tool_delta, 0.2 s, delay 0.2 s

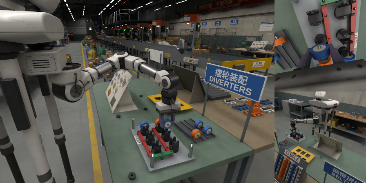R 147 429 654, 0 100 0, -95 0 -31, 49. Base. Camera 534, 0 36 93, 100 1 0

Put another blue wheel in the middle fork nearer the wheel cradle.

R499501510500499501490 B500500500
